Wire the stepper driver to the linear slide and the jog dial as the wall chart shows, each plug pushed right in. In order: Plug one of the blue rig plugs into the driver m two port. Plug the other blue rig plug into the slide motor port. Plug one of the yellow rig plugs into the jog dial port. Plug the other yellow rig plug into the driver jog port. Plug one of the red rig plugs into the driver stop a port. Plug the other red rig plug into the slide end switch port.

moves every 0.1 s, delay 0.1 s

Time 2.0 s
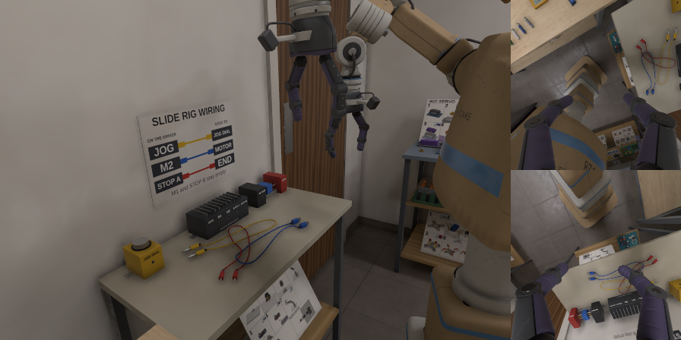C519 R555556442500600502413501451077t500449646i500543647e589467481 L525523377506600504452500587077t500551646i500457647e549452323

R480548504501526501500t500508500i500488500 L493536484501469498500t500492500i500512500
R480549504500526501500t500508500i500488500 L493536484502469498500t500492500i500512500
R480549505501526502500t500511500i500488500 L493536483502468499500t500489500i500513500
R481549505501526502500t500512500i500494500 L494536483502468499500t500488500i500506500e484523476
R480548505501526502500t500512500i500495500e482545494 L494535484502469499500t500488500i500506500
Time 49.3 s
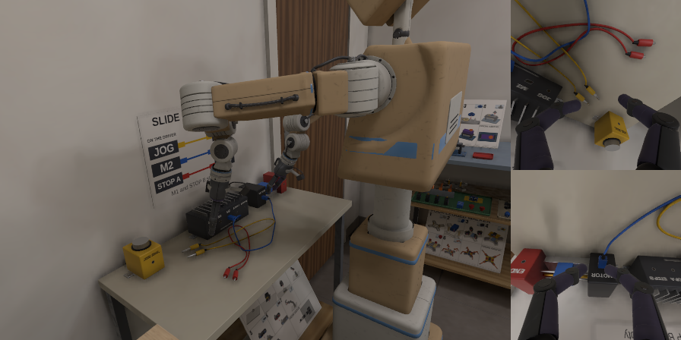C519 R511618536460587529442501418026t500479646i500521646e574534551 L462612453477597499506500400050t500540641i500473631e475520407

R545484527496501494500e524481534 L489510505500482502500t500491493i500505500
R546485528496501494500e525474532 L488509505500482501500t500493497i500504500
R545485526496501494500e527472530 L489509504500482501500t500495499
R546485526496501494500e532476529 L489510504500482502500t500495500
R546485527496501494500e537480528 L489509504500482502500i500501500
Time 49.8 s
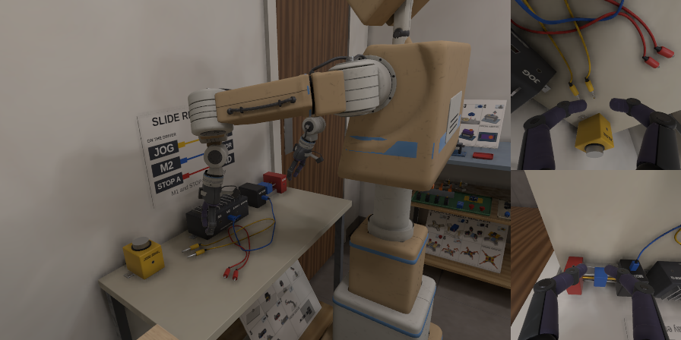C519 R533610549468592523441500419026t500479646i500521646e587523569 L455617455478597491538500407029t500526630i500480630e477524416

R546486527495501494500 L490508504500484501500t500495499i500505498
R546485527495501494500 L492506503500487501500t500500499i500501500
R545485526496501494500 L494505501500490501500t500497499i500505498
R544485525496501494500 L497502500500494501500t500499501i500497501
R539486522496501494500e540486510 Li500497501
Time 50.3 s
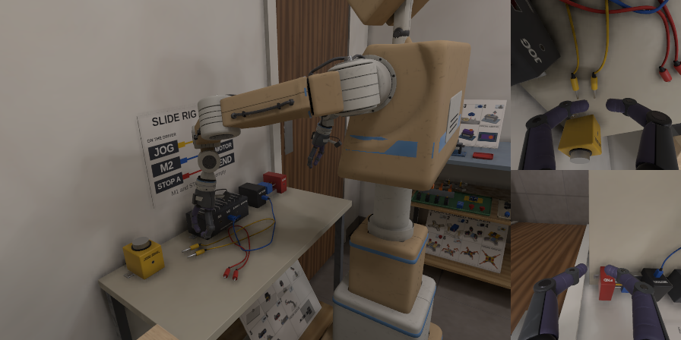C519 R554604561476596517440500420026t500479646i500521646e609515583 L450622457480597485560500420022t500522629i500483630e479528424

R533489519497501495500e532484506
R524491514498500497500e524487503 Le501498504
R514494507499500498500
hold
hold
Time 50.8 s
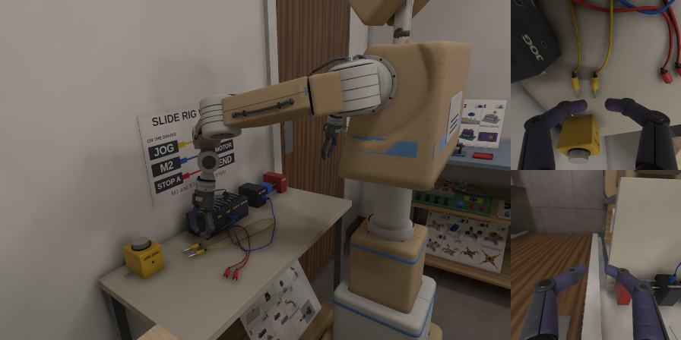C519 R571598571483598513439500421026t500479646i500521646e625509586 L449622457480597484562500422023t500520630i500481630e480528425

hold
hold
hold
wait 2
R499498498 L500499498
hold
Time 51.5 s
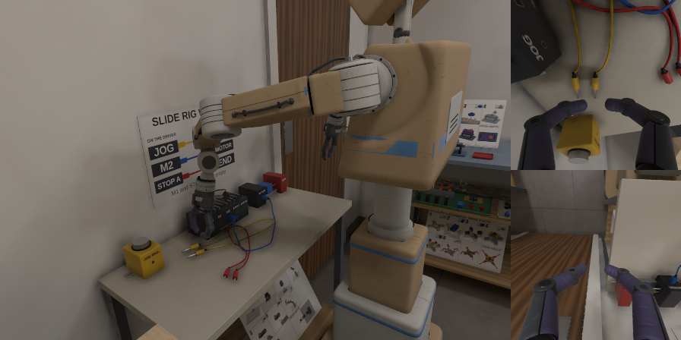C519 R571598571484598513439500421026t500479646i500521646e625509586 L449622457480597484562500422023t500520630i500481630e480528425

hold
R501499499
hold
L501505499500501500500
L501516499500503500500
L502526499500504500500
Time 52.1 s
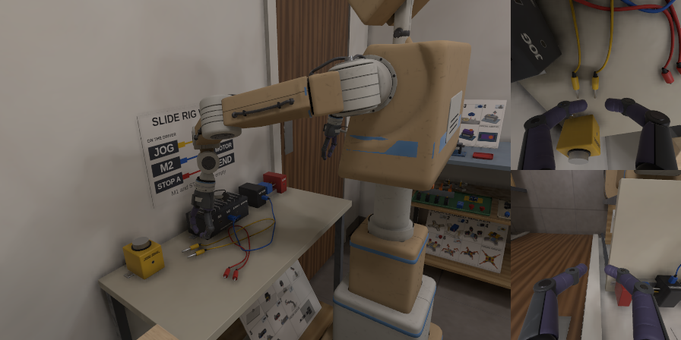C519 R571598571484598513439500421026t500479646i500521646e625509586 L449623457480597484562500422023t500520630i500481630e480529425

L501530499500504500500
L501525498
L501517495501500501500
L502510493501497501500
L502505492501495500500
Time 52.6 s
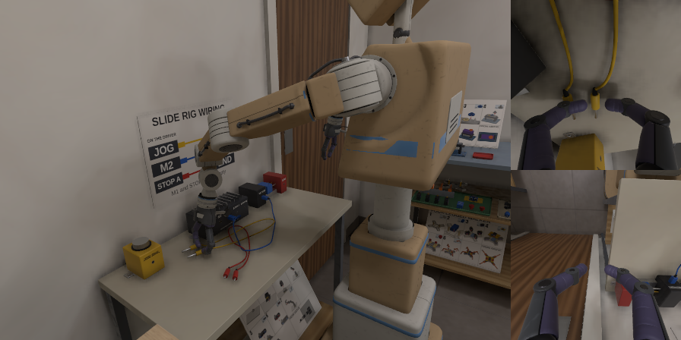C519 R571598571484598513439500421026t500479646i500521646e625509586 L449637456479597485558500419023t500520630i500481630e483537428

L502504491500495500500t500494500i500504500
L501505491499495500500
L501504493499496500500i500504501
Lt500497500i500504500
L502500497500499500500i500504501
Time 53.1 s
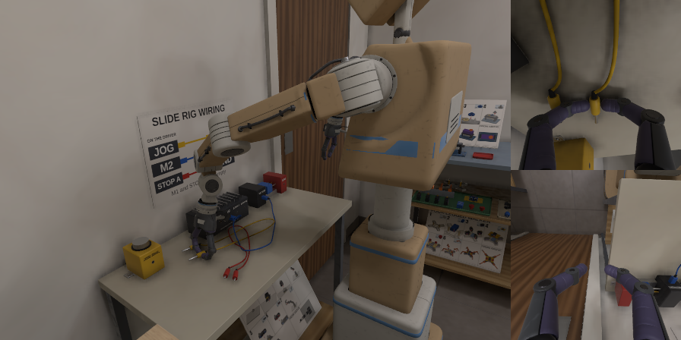C519 R571598571484598513439500421026t500479646i500521646e625509586 L449639453480597483565500424013t500515629i500485630e483539427

Lt500501501i500499501
L501500498t500500499i500504498
Lt500496497i500510495
Lt500493496i500514493
Li500512494
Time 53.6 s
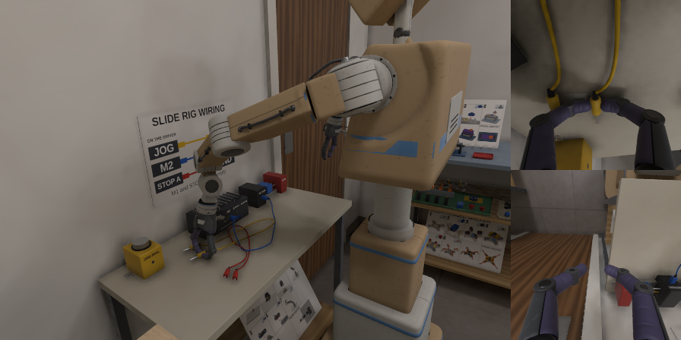C519 R571598571484598513439500421026t500479646i500521646e625509586 L450639453480597483566500425010t500514628i500487629e483539427

L501495499t500492496i500512494
L501489499i500512494
L501482499t500493497i500510495
L501477498t500496499i500506498
L501474498t500497499i500505498
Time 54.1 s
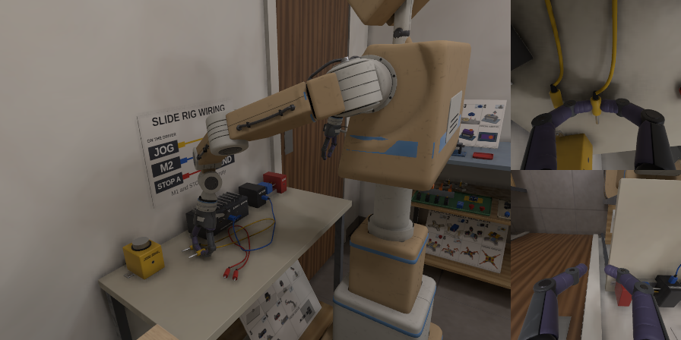C519 R571598571484598513439500421026t500479646i500521646e625509586 L450636453480597483565500424008t500513629i500488629e482537425

L501475499
L501481499
L501490498
hold
hold
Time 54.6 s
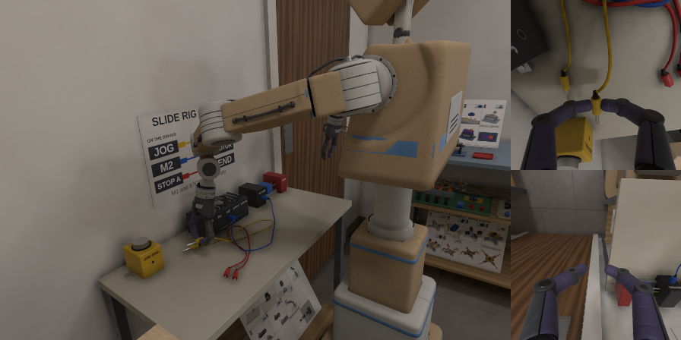C519 R571598571484598513439500421026t500479646i500521646e625509586 L449626453480597483565500424009t500514629i500488630e479531422

hold
hold
L500498493500507500500t500495497i500508496
L497497487501515500500t500494497i500509496e493492483
L494497480501522499500i500510495
L493496477501526499500t500493496i500511494
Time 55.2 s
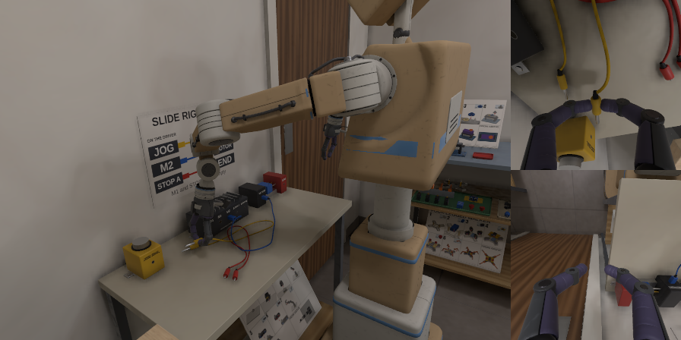C519 R571599571484598512439500421026t500479646i500521646e625509586 L449626451479597485558500418009t500513629i500488630e478530418

L493497474500529499500t500491495i500513493
L492497474500530499500t500490494i500515491
L492498474500530499500t500489493i500517490
L492499474501530499500t500488492i500519488
L492500475501529499500t500486492i500520487
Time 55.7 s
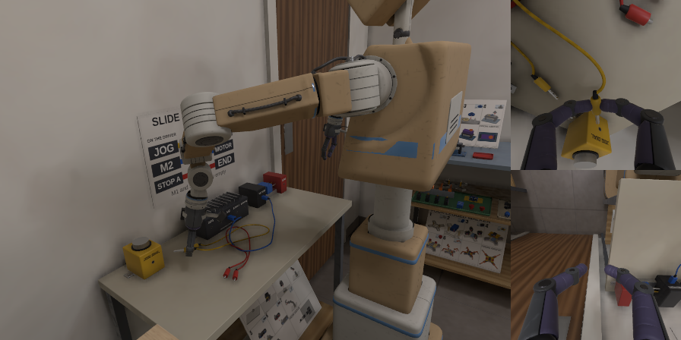C519 R571598571484598513439500421026t500479646i500521646e625509586 L444625438476597497510499400007t500513629i500489630e476525399

L491501474500530499500
L491502474500530500500t500487492e504494476
L491504475500530500500
L487506481500528500500
L484509488500524499500e502510500
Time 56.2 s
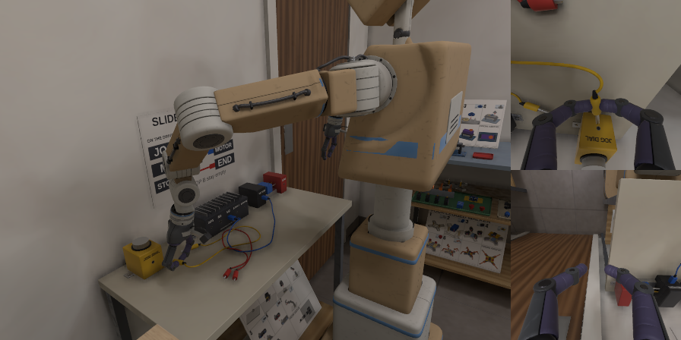C519 R571598571484598513439500421026t500479646i500521646e625509586 L440627427478597509463500407007t500512629i500489630e478522384

L483510498500515500500t500489493i500519488
L486509506500506500500t500490494i500517490
L491504507t500492495i500514492
L498500503t500493496i500513493
Lt500495497i500509495
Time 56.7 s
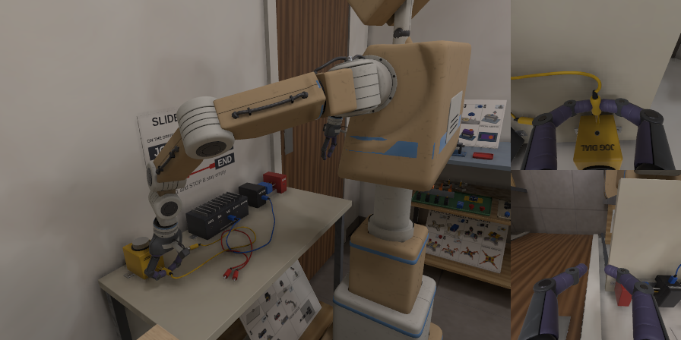C519 R571598571484598513439500421026t500479646i500521646e625509586 L432632425483598514438501421007t500512629i500489630e477527388

Lt500494497
hold
hold
hold
hold
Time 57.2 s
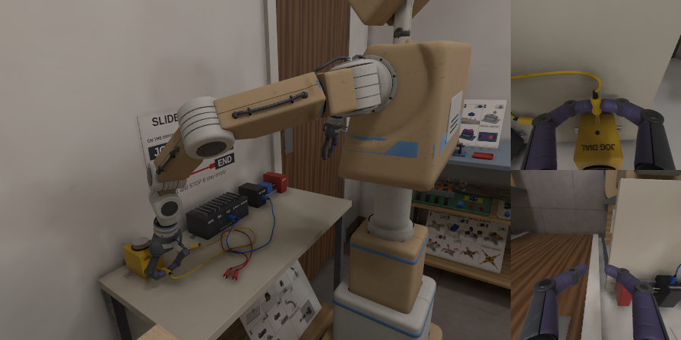C519 R571598571484598513439500421026t500479646i500521646e625509586 L432632425482597514438500421008t500513630i500489630e477527388

hold
hold
L501498500
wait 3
L498496503500501501500
L495494506
L494494507501501501500
L494496506
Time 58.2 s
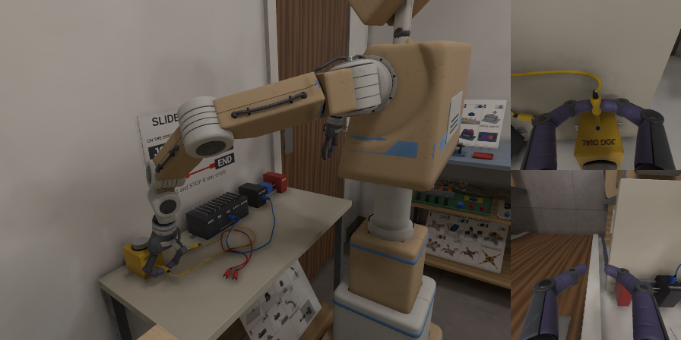C519 R571598571484598513439500421026t500479646i500521646e625509586 L430631427482597514438500422008t500513630i500489630e477527390

L495498504
L497498503
L497498503
L496498503
L497499504
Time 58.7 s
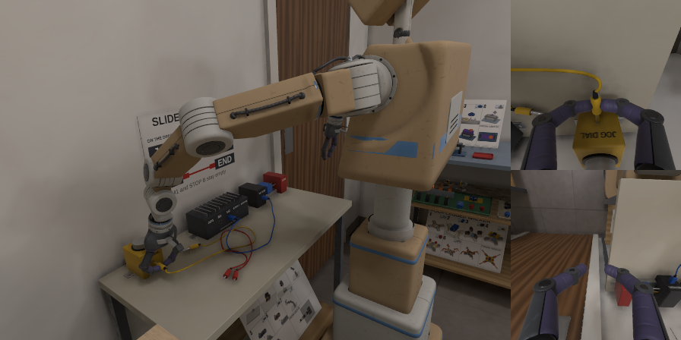C519 R571598571484598513439500421026t500479646i500521646e625509586 L427631429482597515437500422008t500513630i500489630e477528393

L497498504
L496498504
L495498504t500493496i500510495
L495498506t500491494i500512493
L495498506t500490494i500515492
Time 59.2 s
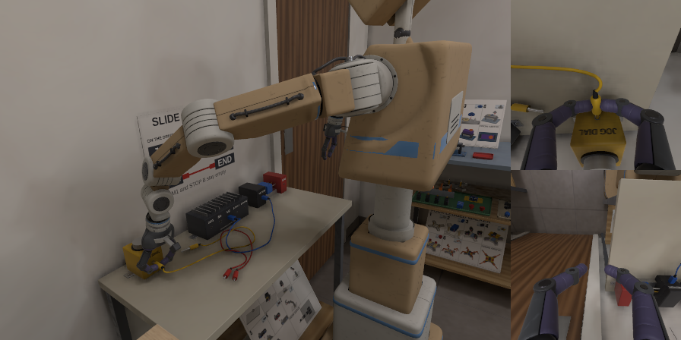C519 R571598571484598513439500421026t500479646i500521646e625509586 L425631431482597515437500422008t500513630i500489630e476529396

L494497505t500489493i500517490
L493497506t500488492i500518489
L492497507t500487491i500520487
L491497509t500487492
L492497509i500521487
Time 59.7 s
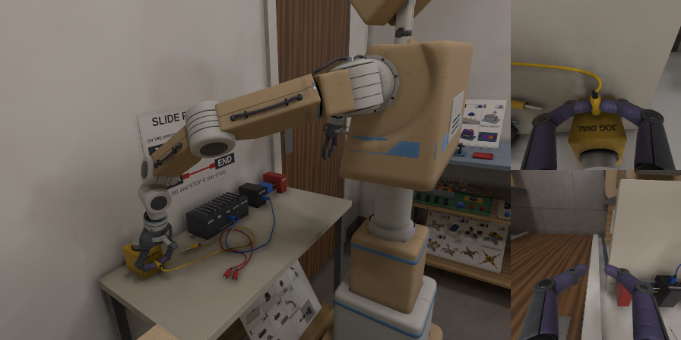C519 R571598571484598513439500421026t500479646i500521646e624509586 L423631432482597515437500422007t500512628i500489629e477530400

L493497507
hold
hold
hold
L500497502
